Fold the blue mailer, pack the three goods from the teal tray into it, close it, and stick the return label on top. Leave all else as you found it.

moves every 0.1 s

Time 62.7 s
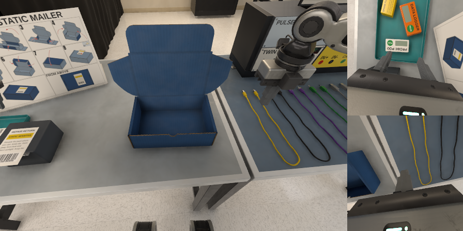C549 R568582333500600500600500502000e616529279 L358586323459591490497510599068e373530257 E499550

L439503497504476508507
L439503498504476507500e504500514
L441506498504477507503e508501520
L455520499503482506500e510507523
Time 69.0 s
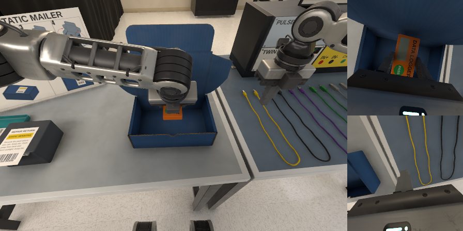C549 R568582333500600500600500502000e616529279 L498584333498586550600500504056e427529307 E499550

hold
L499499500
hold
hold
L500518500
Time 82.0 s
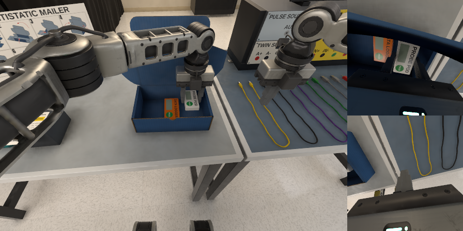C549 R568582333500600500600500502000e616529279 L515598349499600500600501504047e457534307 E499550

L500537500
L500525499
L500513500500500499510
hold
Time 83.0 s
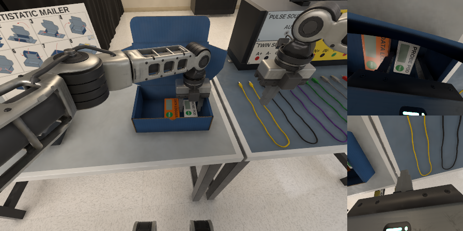C549 R568582333500600500600500502000e616529279 L515608349500600500600500504057e458541306 E499550

L500474500e497483503
L499448500e491469504
L492438500500499500500
L482446498500497501496
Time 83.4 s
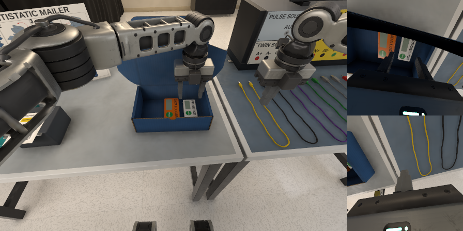C549 R568582333500600500600500502000e616529279 L512587349500600500600500505057e454531308 E499550

L463464496500492501500
L446484494501488501494e443488500
L438496494501487501500
L437500493501487501500
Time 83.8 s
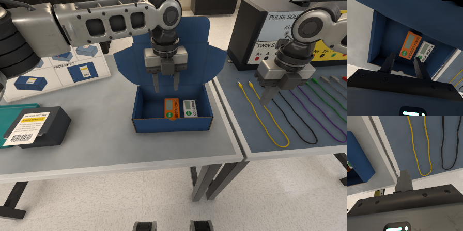C549 R568582333500600500600500502000e616529279 L490580346498600502598501522050e433525307 E499550

L437502493500487501500
L436502493500486501494e447499482
L437502492501486502500e450497478
L438502490501487502500e452499474
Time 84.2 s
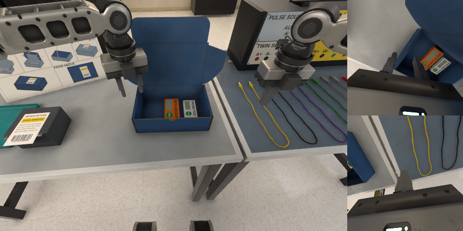C549 R568582333500600500600500502000e616529279 L463581343496600504591502541044e409525300 E499550

L438503489500487502500e455501471
L438504488500487501495e458501468
L438504488501487501500
L438503488501487502497
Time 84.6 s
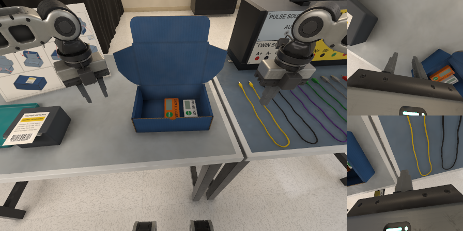C549 R568582333500600500600500502000e616529279 L436582338494600504581502558036e391525286 E499550

L439503488501487502500
L439503488501487501497
L439503488501487501500
L439504488501487502497e481501465
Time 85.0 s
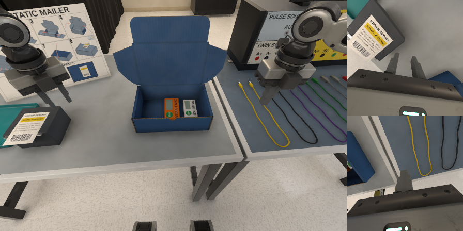C549 R568582333500600500600500502000e616529279 L409583332492600504568503573030e378527270 E499550

L439504488501487502500e485500468
L438503489501487502497e488500471
L438503488501487501500
L438503488501487501497
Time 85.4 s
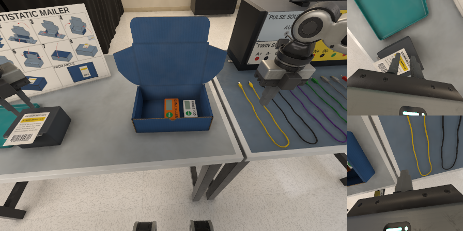C549 R568582333500600500600500502000e616529279 L382585327489599504553502585024e373528256 E499550

L438503488501487502500
L439503489501487502497
L439504488501487502500
L439503488501487502497
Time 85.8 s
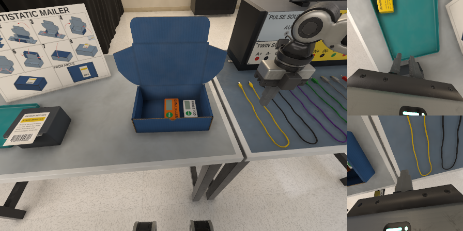C549 R568582333500600500600500502000e616529279 L355587322486599503535502594018e371529249 E499550

L439503488502487502500
L439503489502487502497
L438503489501487501500
L441506490501488501500
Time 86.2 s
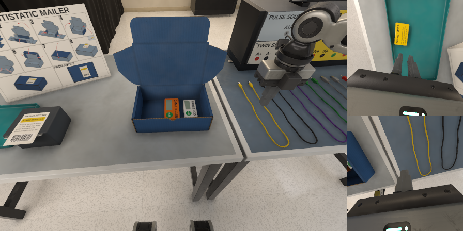C549 R568582333500600500600500502000e616529279 L329588317485599502516501599015e371530251 E499550

L454521492501491502500e506505523
L470535495501494502500e507508523
L485526499
L495510500500499501500
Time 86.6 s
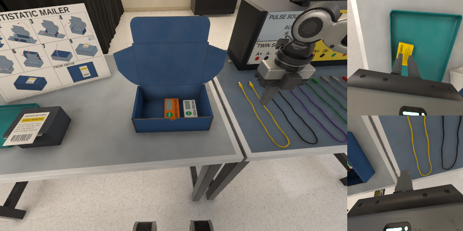C549 R568582333500600500600500502000e616529279 L317598314483599501508500600015e374533260 E499550

hold
hold
hold
hold
L501509501
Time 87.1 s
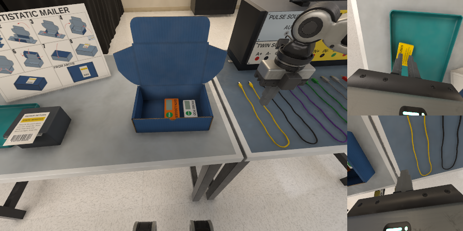C549 R568582333500600500600500502000e616529279 L317598314483598501508500600015e374533260 E499550

L502517501
L501517501
L500511501
L501506506
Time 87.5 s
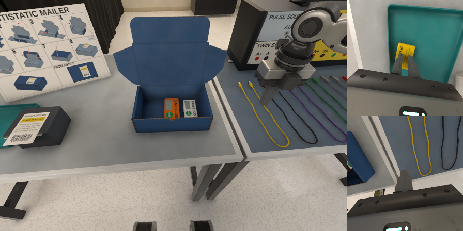C549 R568582333500600500600500502000e616529279 L318604315482598501508500600015e375535262 E499550

L501503511
L501500509
L501496503500500501526
L500492500500500505500
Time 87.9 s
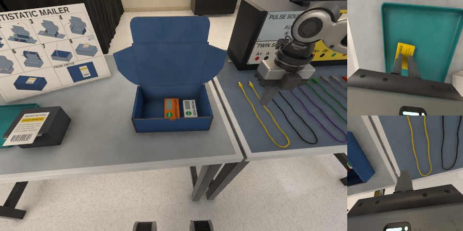C549 R568582333500600500600500502000e616529279 L318604318482598501508500600016e377536265 E499550

L500490499501499509540
L500491499501500511526
L500492499501500510500
L500495500501500507500
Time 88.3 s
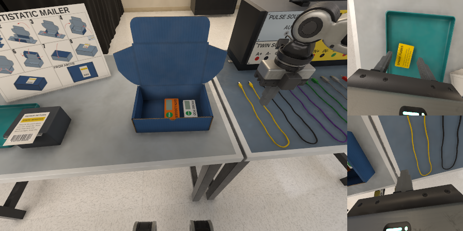C549 R568582333500600500600500502000e616529279 L318600317468595502507500600067e373533256 E499550

hold
hold
hold
hold
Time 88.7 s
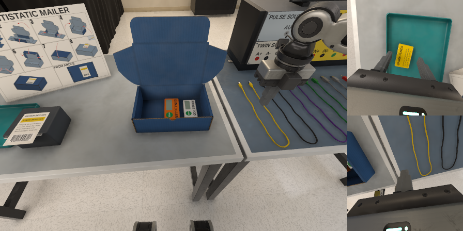C549 R568582333500600500600500502000e616529279 L318599317465594503507500600067e372532255 E499550

L500510499
L499520499
L499519500
L500512500
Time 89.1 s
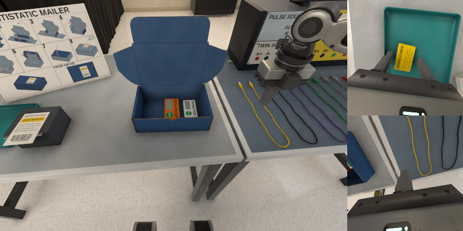C549 R568582333500600500600500502000e616529279 L318606317466594502507500600067e373534256 E499550

L500506499
hold
hold
L500500501500500500460
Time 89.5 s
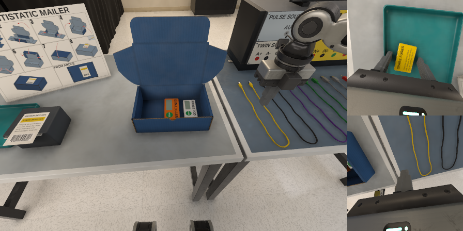C549 R568582333500600500600500502000e616529279 L318607317466594502507500600065e373535257 E499550

L500500500500500500460
L500500500500500500460
L500500500500500500490
L500496500500500500490
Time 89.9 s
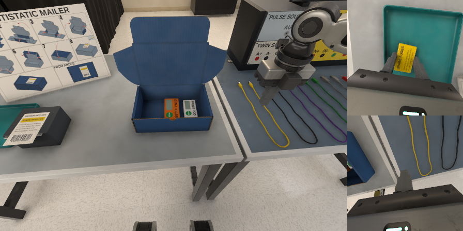C549 R568582333500600500600500502000e616529279 L318607317466594502507500600044e373535257 E499550

L500478500500500500490
L500461500
L500470499
hold
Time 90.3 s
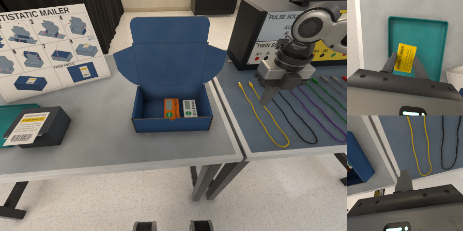C549 R568582333500600500600500502000e616529279 L318596317466594503507500600044e372532254 E499550

hold
hold
L521490504
L542481508
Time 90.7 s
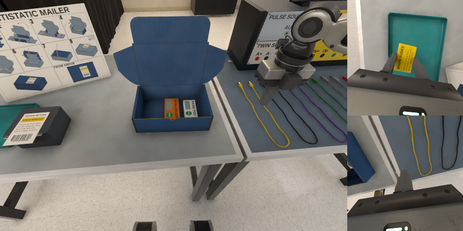C549 R568582333500600500600500502000e616529279 L324593318465594503508500600044e372531252 E499550

L555481510
L560488510
L562491510
Re501500500 L563491510e501495506
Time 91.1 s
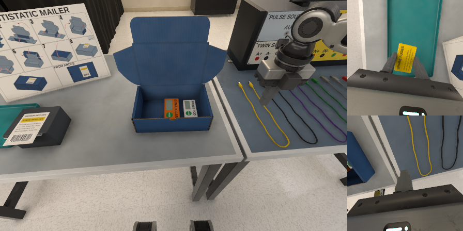C549 R568582333500600500600500502000e616529279 L349588322465594503507500600044e371530249 E499550

L563491511500500499500
L563492511
L563493511
L563492511
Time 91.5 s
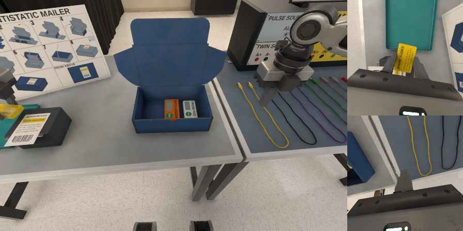C549 R568583333500600500600500502000e616530279 L376585327465594503507500600044e373530256 E499550

L563491511
L563492511500502499500
L561494511500510500500
L560496511499519500500
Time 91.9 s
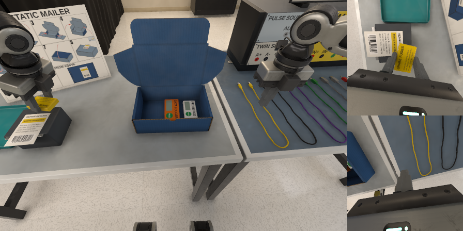C549 R568583333500600500600500502000e616530279 L403582332466594506518500598044e378530269 E499550

Re501500500 L559498511499526500500e517485527
L559499512500529499500e518485526
L559498512501530499500e521492526
Re500500500 L559499511500530499500e521497525
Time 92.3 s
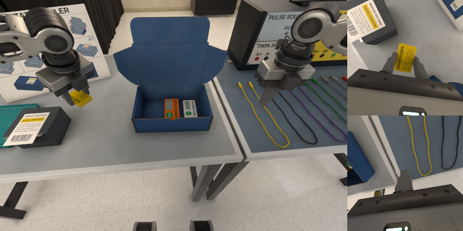C549 R568582333500600500600500502000e616529279 L429580337472594520557500582044e386524281 E499550

L559498512500530500500e524497526
L559498512500530500500e527496526
L559500511500530500500
L559499512500530499500
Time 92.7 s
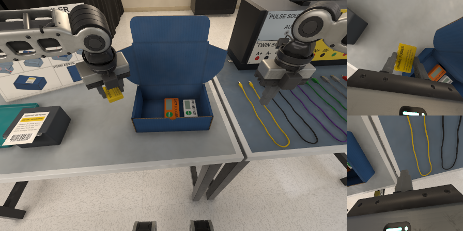C549 R568582333500600500600500502000e616529279 L454579342483594530587501549044e398523292 E499550

L559498512500530499500
L557501511500529500500
L549511509500525500500e529503516
L538519508501519499500
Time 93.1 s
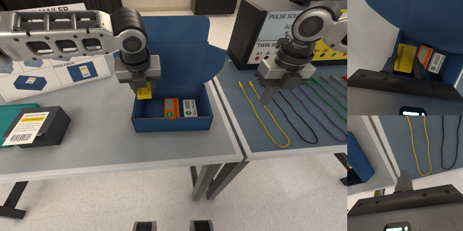C549 R568582333500600500600500502000e616529279 L477582347496594534599501511044e411524301 E499550

L521515505501511499500
hold
hold
hold
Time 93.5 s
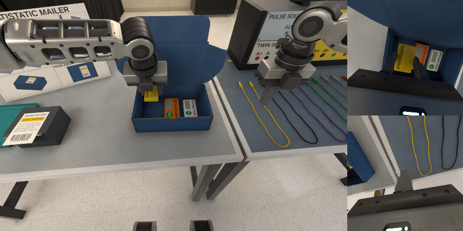C549 R568582333500600500600500502000e616529279 L481585347499594534600500504044e414526302 E499550

hold
hold
hold
L499499500
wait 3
L500518500
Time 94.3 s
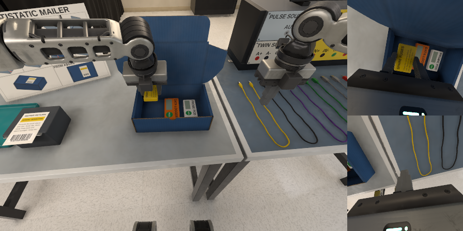C549 R568582333500600500600500502000e616529279 L480584347499594534600500504044e414526302 E499550

L500537500
L500546501
L500543500
L500531499
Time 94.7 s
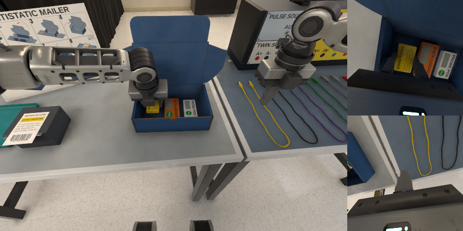C549 R568582333500600500600500502000e616529279 L480602348499594534600500505044e416536303 E499550

L500518499500501500510e502506500
L500508500
hold
hold
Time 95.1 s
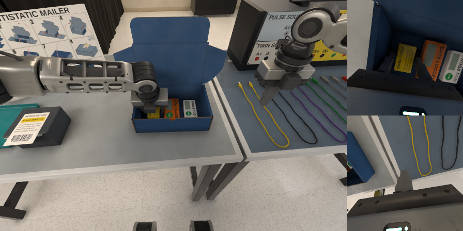C549 R568582333500600500600500502000e616529279 L480607348499594534600500504054e416538303 E499550

hold
hold
R496491509504489504510 L500474500
R492481519507477508500 L499449501
R491477522508472509500e499498501 L496439501e493468498
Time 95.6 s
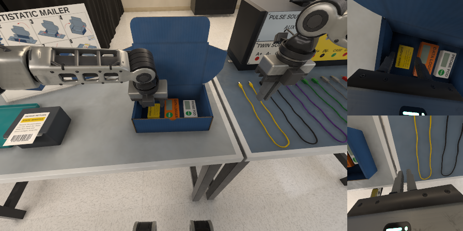C549 R566578337494600504598505518010e616528279 L480596348499594535600500504054e415533302 E499550

R490478522509472509504e498497502 L492444501500501500497
R490478522509473509500 L486456502501511499500
R490478522509473509504 L481470503503522497500
R489478522509472510500 L475478505504527496500
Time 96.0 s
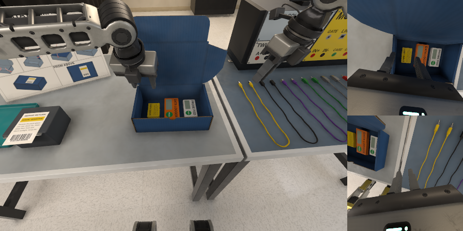C549 R562568346477597511581513557018e614527281 L474576349507593536599498487051e406524298 E499550

R490479522508472509505 L472481505504528496495
R491479522508473509500 L471481505504528496500
R490479522509473509505 L470482505504528497497
R490478522509472509500 L470482506504528497500
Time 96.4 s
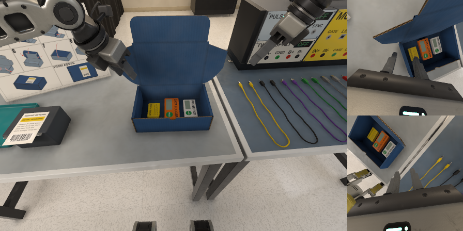C549 R558558356459591510549513586028e609527287 L462568351527590535585494448043e391525286 E499550

R490478522509472509504 L471482506504529496500e484501483
R490479522509473510500 L472482507504529496500
R489483520509474509500 L473481509504528497495
R482500516507480507500 L477479512504528497500
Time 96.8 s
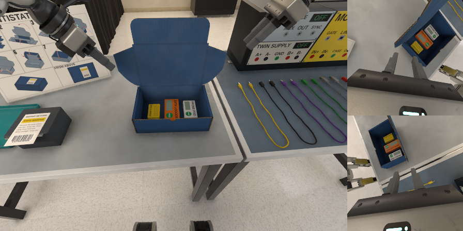C549 R554551364446584502514507599032e598526297 L451562353543586526560494420038e386527281 E499550

R476515511505487504500 L481477515504529496497
R484516505502493502500 L485477518504529497500
R495506502501498501503 L490479519504527497500
L503496515504521497500
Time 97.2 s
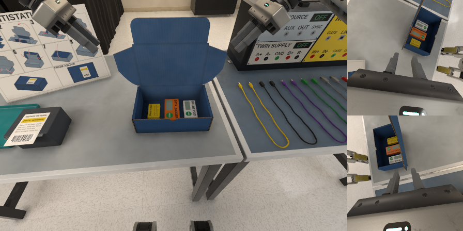C549 R547555368441581497496501600035e592528301 L443551361557582507517497402035e395525290 E499550

L514513511503514498500
L511515506
hold
L500500500500500501500
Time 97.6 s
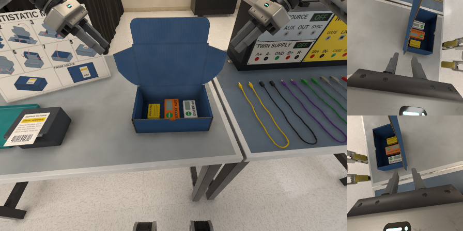C549 R547555368441581497496501600035e592528300 L447555364559581502504499400035e400527294 E499550

L500500500
hold
hold
hold
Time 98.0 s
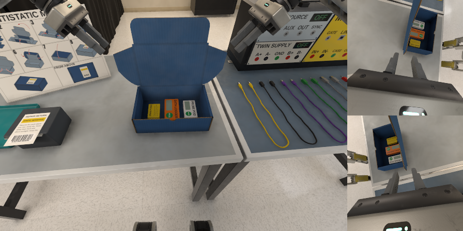C549 R547555368441581497496501600035e592528301 L447555364559581501504499400035e400527294 E499550

R489515499 L511515500
R479529499 L521529501e501512502
R479528499e498511502 L520528501e501510502
R486517500500500500487 L513517500500500499487
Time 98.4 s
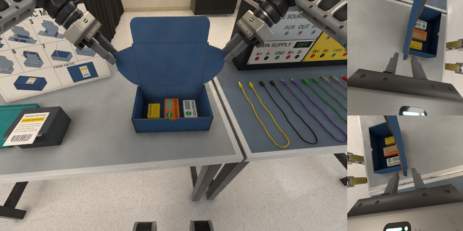C549 R540564367441581497496501600035e592532300 L454564364559581501504499400035e401530295 E499550

R493508499500500500500 L507509499
R497505499500500500469 L503504500500500500469
hold
hold
hold
